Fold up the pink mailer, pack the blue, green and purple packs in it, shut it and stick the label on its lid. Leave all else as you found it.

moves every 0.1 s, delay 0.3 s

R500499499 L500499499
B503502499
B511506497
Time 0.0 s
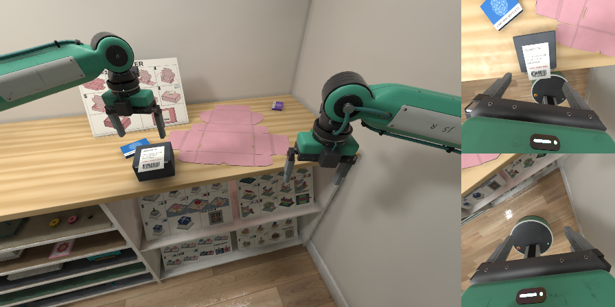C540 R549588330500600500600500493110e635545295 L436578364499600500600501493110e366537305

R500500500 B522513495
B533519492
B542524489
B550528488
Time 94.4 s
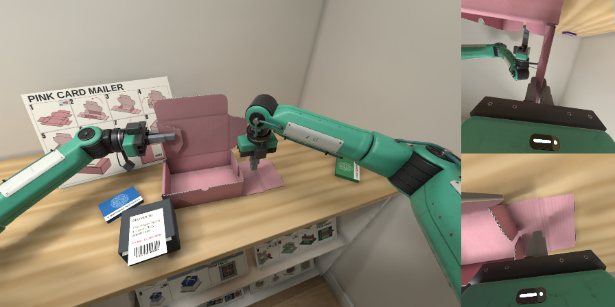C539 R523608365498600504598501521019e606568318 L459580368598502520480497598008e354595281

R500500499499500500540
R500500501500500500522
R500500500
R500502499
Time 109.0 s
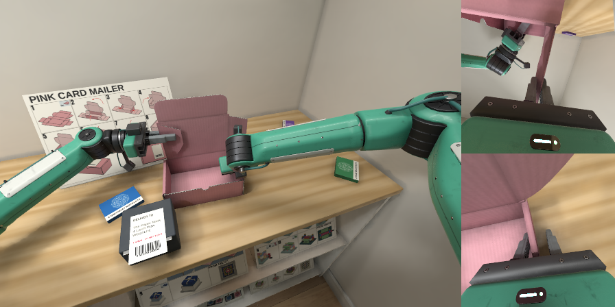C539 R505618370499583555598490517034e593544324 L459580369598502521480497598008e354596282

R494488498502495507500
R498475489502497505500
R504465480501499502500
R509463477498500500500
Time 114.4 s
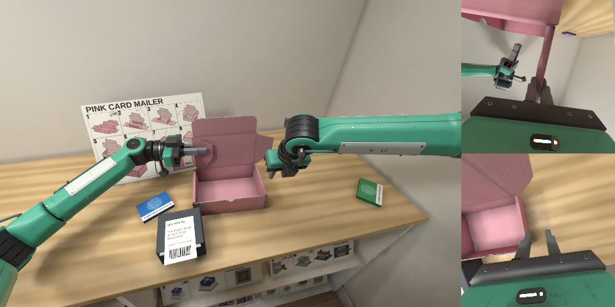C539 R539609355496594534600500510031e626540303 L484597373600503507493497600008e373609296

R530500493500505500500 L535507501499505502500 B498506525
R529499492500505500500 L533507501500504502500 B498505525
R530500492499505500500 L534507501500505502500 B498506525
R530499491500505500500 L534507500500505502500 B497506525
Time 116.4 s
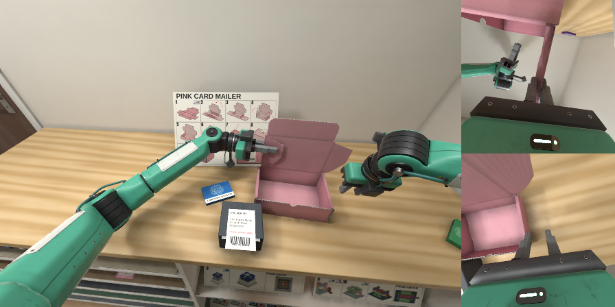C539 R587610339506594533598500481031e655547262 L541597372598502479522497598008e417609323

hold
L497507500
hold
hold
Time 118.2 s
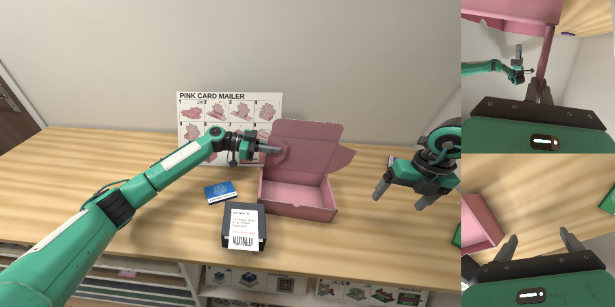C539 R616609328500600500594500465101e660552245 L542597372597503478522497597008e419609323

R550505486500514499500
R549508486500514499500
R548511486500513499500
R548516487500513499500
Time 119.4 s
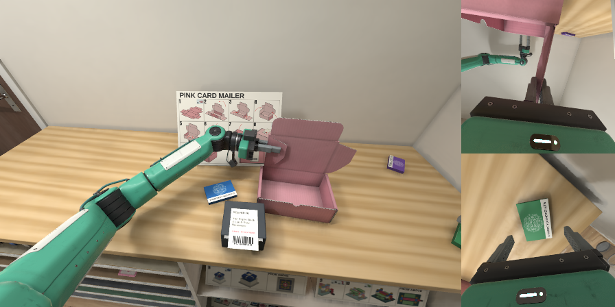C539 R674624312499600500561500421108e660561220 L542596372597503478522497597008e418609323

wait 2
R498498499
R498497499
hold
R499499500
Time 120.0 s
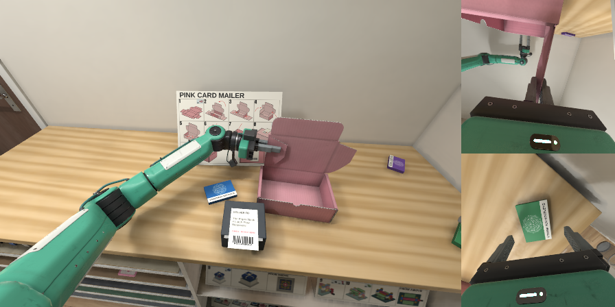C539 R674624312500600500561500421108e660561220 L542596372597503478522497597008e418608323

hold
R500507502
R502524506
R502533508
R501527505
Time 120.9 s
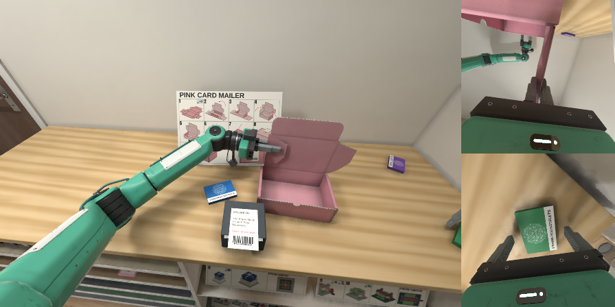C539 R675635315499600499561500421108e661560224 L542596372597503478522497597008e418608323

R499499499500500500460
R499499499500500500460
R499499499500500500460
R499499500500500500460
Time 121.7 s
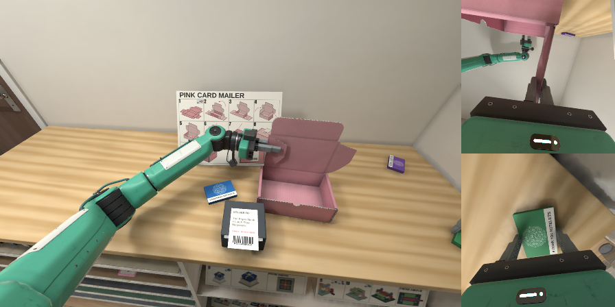C539 R675636315499600500561500421072e661560225 L542596372597503478522497597008e418608323

R499473500
R499482500
hold
hold
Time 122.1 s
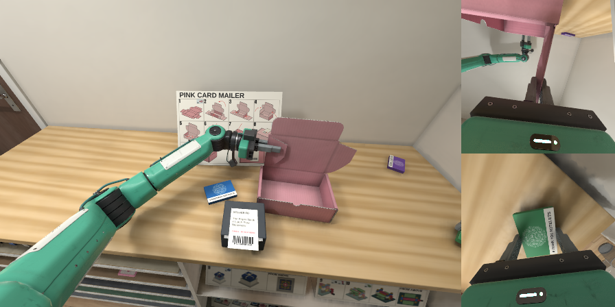C539 R675630315499600500561500421072e661560223 L542596372597503478522497597008e418608323

hold
R482484503500495499500
R465469507500491500500
R457463510501489500500
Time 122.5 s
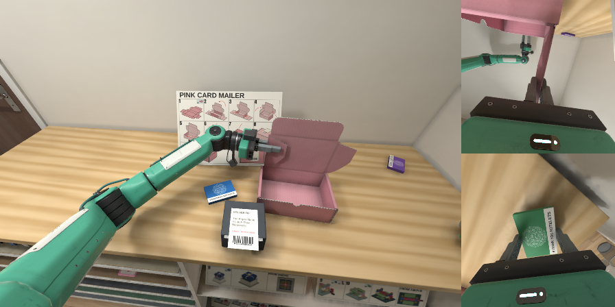C539 R675628315499600500561500421072e661560223 L542596372597503478522497597008e418608323

R456467510500488500500
R454473510500488500500
R451479510500488501500
R448485511500486501500
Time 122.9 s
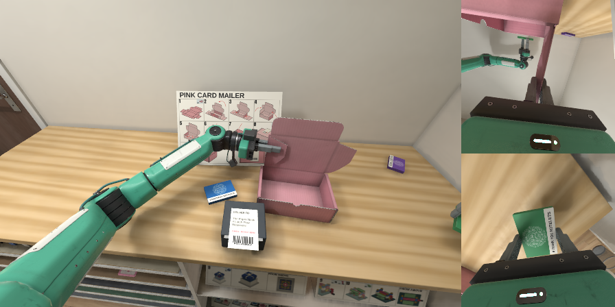C539 R659616319500600500572500431072e661560225 L542596372597503478522497597008e418608324

R447490512500486500500
R446493512500486500500e498490529 Le500498501
R445494512500486500500
R445495512500485501500
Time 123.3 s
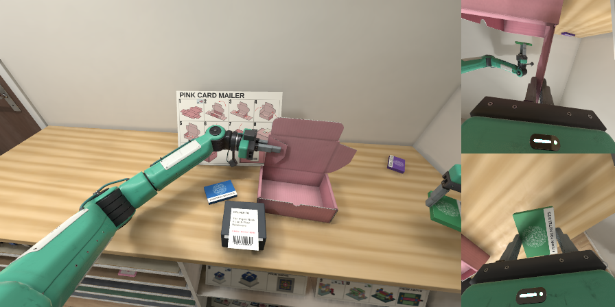C539 R638609323500600500584500446072e661558232 L542596372597503478522497597008e418608323

R445499511500486501500
R444499512500486501500
R444499512500487500500e489490543
R444500510500489500500e487489543
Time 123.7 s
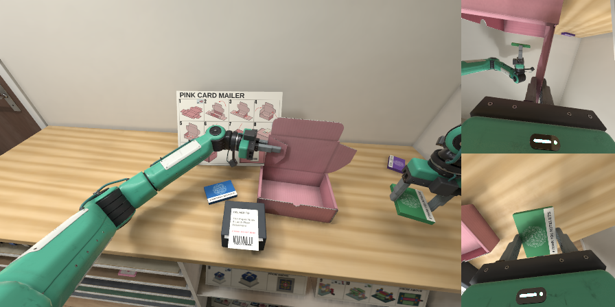C539 R616608328500600500594500465072e660554246 L542596372597503478522497597008e419608323

R444501509500492500500e485490543
R444501508500495501500e482492544
R444502507e479490544
R445503507
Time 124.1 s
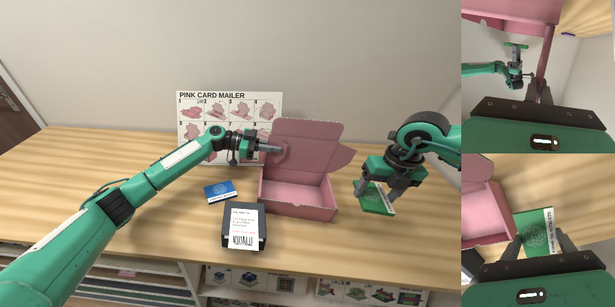C540 R593608333500600500598500480072e655549263 L542596372597503478522497597008e419608323

R445503508
R447504515
R452504523
R460508529
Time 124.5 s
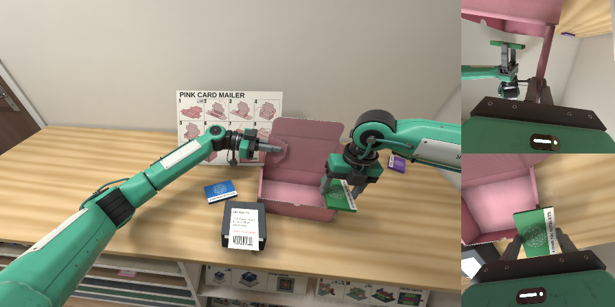C540 R570609336500600499598500482072e645546282 L542596372597503478522497597008e419608323

R467514532e468502535
R482526528501499500500
R496537520
R502542510
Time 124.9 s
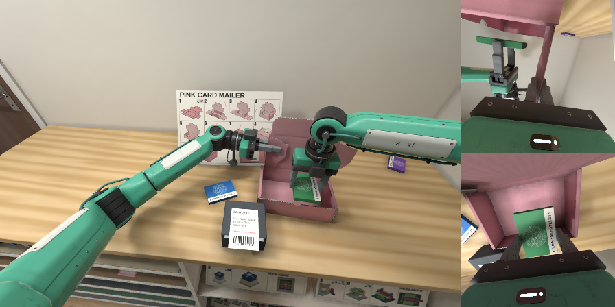C540 R552613348500600499598500482072e631546299 L542596371597503478522497597008e419608323

R502540503
R501531500
R500521499
R500510499
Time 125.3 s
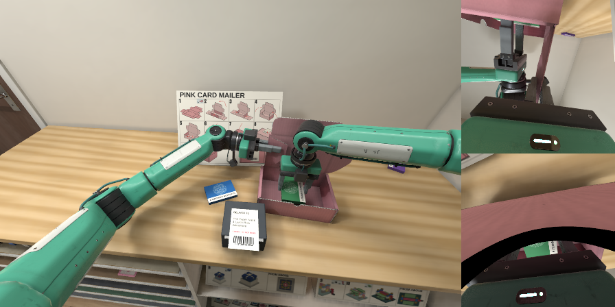C540 R551630353500600500598500483072e627554303 L542596371597504478522497597008e419608323

hold
hold
hold
hold
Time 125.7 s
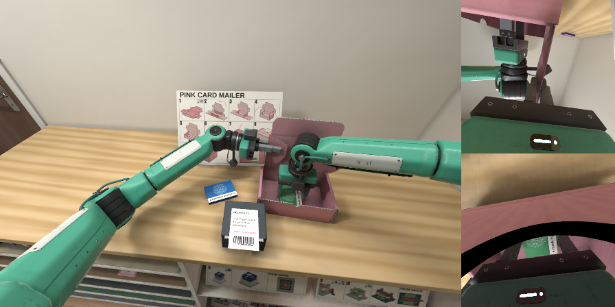C540 R551635353500600500598500483072e627557304 L542596371597504478523497597008e419608323

hold
R501500499
hold
hold
hold
R499500500500500500518
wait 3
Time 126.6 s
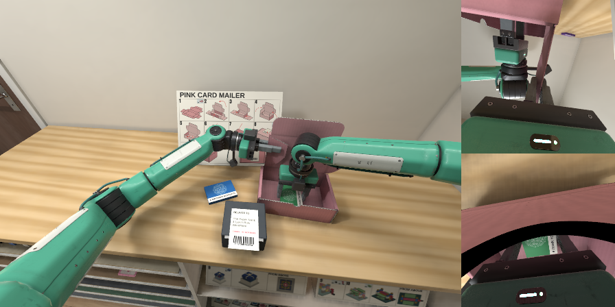C540 R552635353500600500598500483072e627557304 L542596371597504478523497597008e419608323

R500491499
R500476499
R499460497e503479496
R498450493
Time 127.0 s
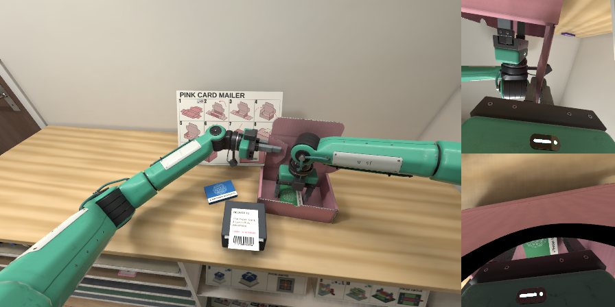C540 R552635353500600500598500483090e627556304 L542596371597504478523497597008e419608323

R503452485
R512464474
R525478468
R537488467
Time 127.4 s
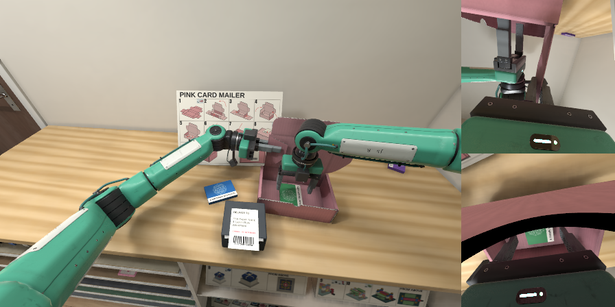C540 R552618351500600500598500483090e630547300 L542596371597504478523497597008e419608323

R545494473e533501458
R551496482e531503456
R554496489e528506456
R556496493e524507457
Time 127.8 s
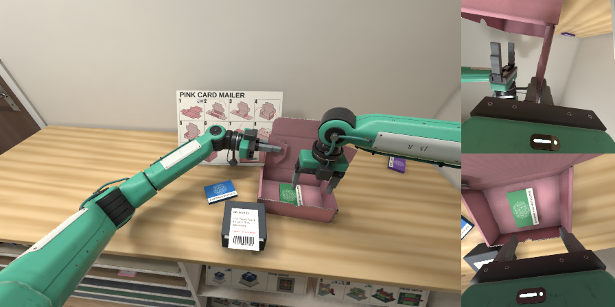C540 R563610339500600500598500483090e643546285 L542596371597504478523497597008e419608323

R554496498502501499500e519507461
R552496505505503498500e516507464
R549497514509504497500e511505471
R548498523513506496500
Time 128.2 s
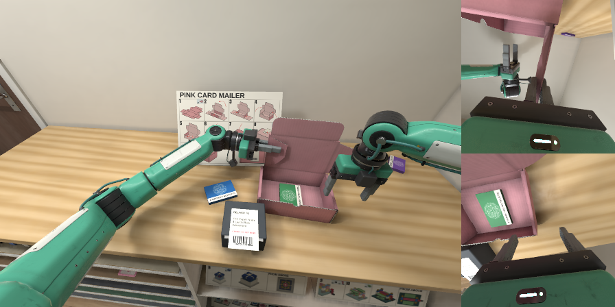C540 R586609334499600500598501483090e653549266 L542596372597504478523497597008e419608323

R545498530516507495500
R544498533517508494500
R544498535516508495500
R544499535515508496500
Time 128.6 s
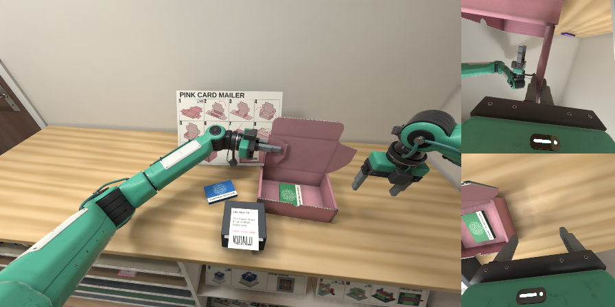C539 R605608340503599512597500477090e657550257 L542596372597504478523497597008e418608323

R544501535512508496500
R544502535508508497500
R543503536504508498500e495497518
R543504535502508499500e493495523
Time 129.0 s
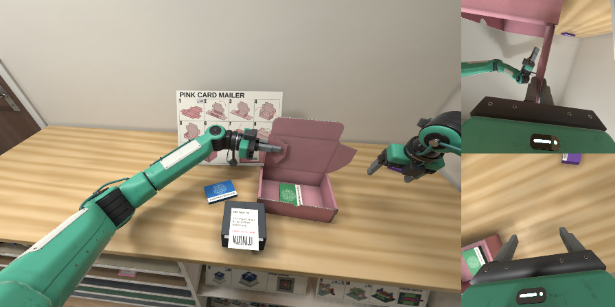C539 R626607356513593534594500465090e658553252 L542596372597504478523497597008e418608323

R543505536501508499500
R543510535501508499500
R542514535501507499500
R540519533501507500500
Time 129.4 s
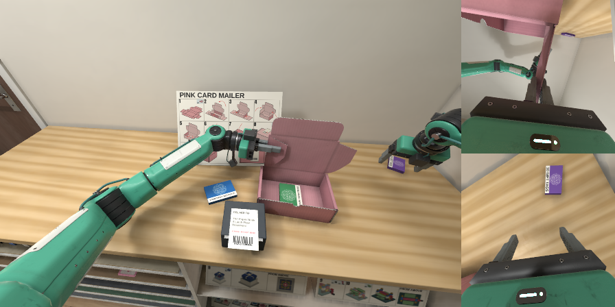C540 R645610370519591537589500455090e656553260 L542596372597504478523497597008e418608323

R539522532500507500500
R538524532500507499500
R528519525501506499500
R513510513
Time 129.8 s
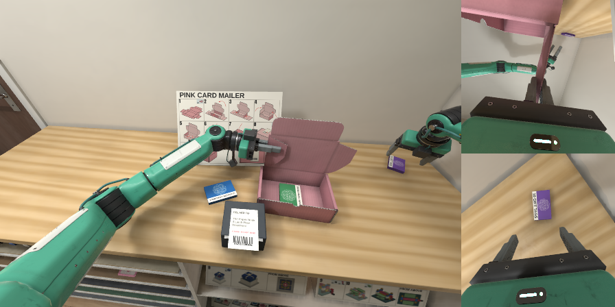C540 R664616384522591535584500445090e650555274 L542596372597504478522497597008e418608323

hold
hold
hold
R498499500
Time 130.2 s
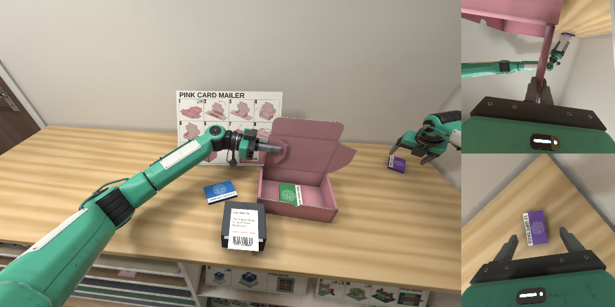C540 R674623392525591533580500440090e646558282 L542596371597504478522497597008e418608323

R498502501
R500518507
R501534513
R500532510
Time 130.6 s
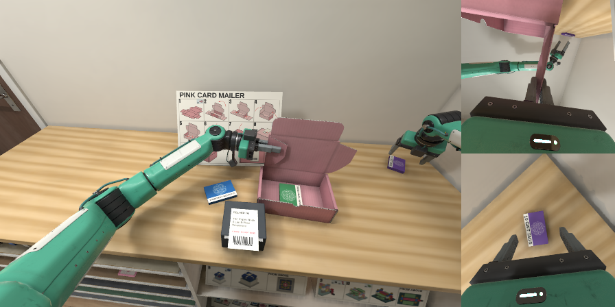C540 R674623392525591534580500440090e646558282 L542596371597504478523497597008e418608323

R499519503
R500506499
hold
hold
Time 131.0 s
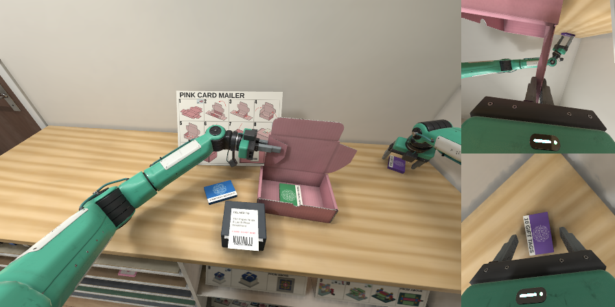C540 R674635396525591534580500440090e641564287 L542596371597504478523497597008e418608323

R498499500500500500460
R498499499500500500460
R499499499500500500460
R499498499500500500460
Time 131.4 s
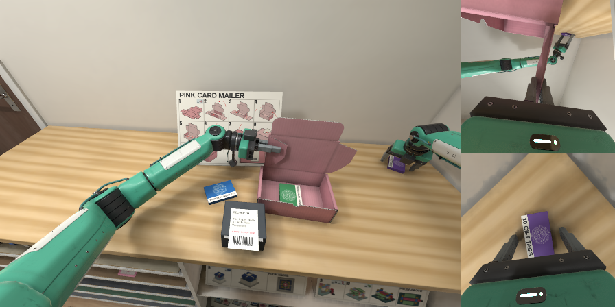C540 R675636396525591534580500440090e641565288 L542596371597504478522497597008e418608323

R499496500500500500490
R499484500500500500490
R499472499500500500490
R499477499
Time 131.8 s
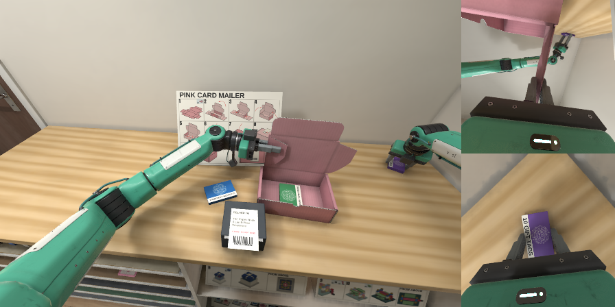C540 R674636396525591534580500440053e641565288 L542596371597504478523497597008e418608323

R499490499
hold
hold
hold
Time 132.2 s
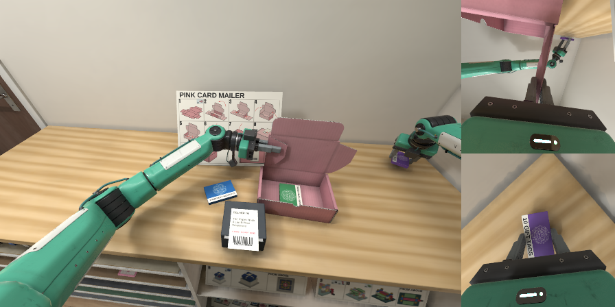C540 R675628396525591534580500440053e642562287 L542596371597504478522497597008e418608323

hold
hold
R499498499
R498498499
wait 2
R499498499
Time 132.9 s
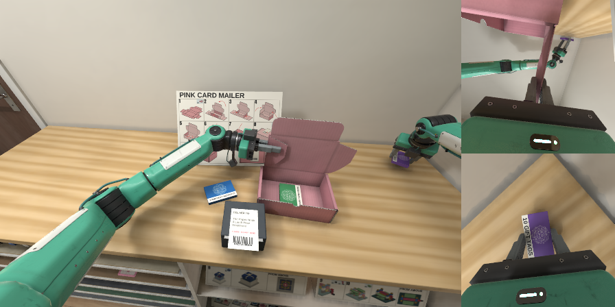C540 R674628396525591534580500440053e642561287 L542596371597504478523497597008e418608323

hold
R497496497
R484485488500498500500
R471473477500495500500e518482471
R464467470500494500500e520482466
R462468468500493500500e517484469
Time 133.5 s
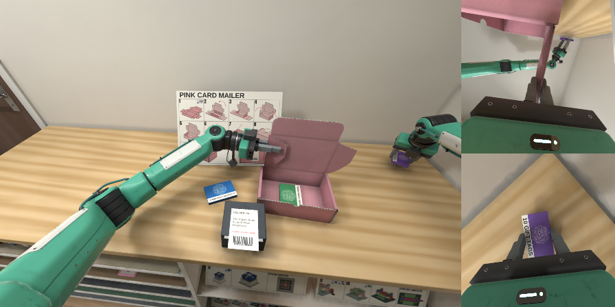C540 R672626394525591534581500441053e644560284 L542596371597504478523497597008e418608323

R461472469499493500500e514490470
R460477468499493501500e512495473
R458484466499493501500e511498473
R456489465500493500500e509499475
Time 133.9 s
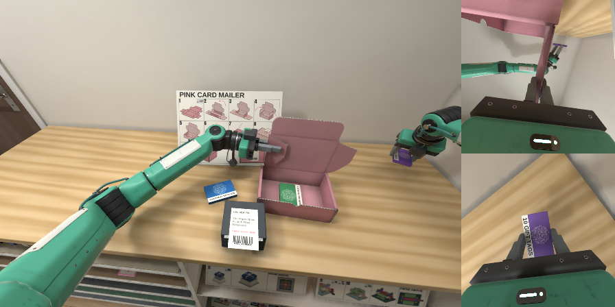C540 R659614384523590537585500448053e651553272 L542596372597504478523497597008e418608323

R455492464500492500500e508500476
R455494463499492500500e506501480
R455495464499492501500
R454496464499493501500
